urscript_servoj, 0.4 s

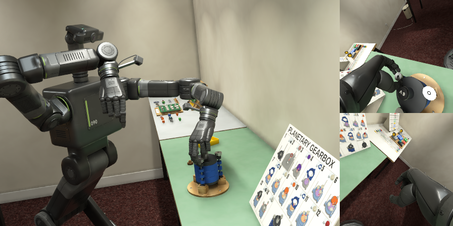R joints 143 45 -112 116 -88 102 -74, 416 -240 352, 0 0 -100, 70 -71 0, 21, tips 15 22 124, 15 72 126, 6 44 74, -10 40 66, -22 39 59. L joints 88 22 -85 71 111 -65 -47, 531 8 141, 0 1 -100, 1 100 1, 25, tips 15 -26 125, 24 -66 126, 7 -66 126, -10 -42 56, -22 -42 51. Torso joints 293. Base. Camera 1139 -1039 628, -55 80 -24, 84 53 -12
servoj([2.4900, 0.7859, -1.9541, 2.0290, -1.5380, 1.7729, -1.2901]) # right
rq_move(198) # right
set_thumb([0.015, 0.022, 0.124]) # right
set_index([0.015, 0.072, 0.126]) # right
set_middle([0.006, 0.044, 0.074]) # right
set_ring([-0.010, 0.040, 0.066]) # right
set_little([-0.022, 0.039, 0.059]) # right
servoj([1.5334, 0.3821, -1.4852, 1.2427, 1.9359, -1.1334, -0.8189]) # left
rq_move(189) # left
set_thumb([0.015, -0.026, 0.125]) # left
set_index([0.024, -0.066, 0.126]) # left
set_middle([0.007, -0.066, 0.126]) # left
set_ring([-0.010, -0.042, 0.056]) # left
set_little([-0.022, -0.042, 0.051]) # left
set_torso([0.293])
set_base([0.000, 0.000, 0.0000])

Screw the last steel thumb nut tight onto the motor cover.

servoj([2.4873, 0.7858, -1.9559, 2.0301, -1.5405, 1.7711, -1.2886]) # right
set_thumb([0.015, 0.021, 0.124]) # right
set_index([0.015, 0.071, 0.126]) # right
set_little([-0.021, 0.039, 0.059]) # right
servoj([1.7097, 0.4747, -1.7651, 1.5715, 1.5241, -0.7897, 0.2339]) # left
rq_move(179) # left
set_thumb([0.016, -0.024, 0.125]) # left
set_index([0.024, -0.068, 0.126]) # left
set_middle([0.007, -0.068, 0.126]) # left
set_ring([-0.010, -0.041, 0.056]) # left
set_torso([0.295])
set_base([0.000, 0.000, 0.0002])
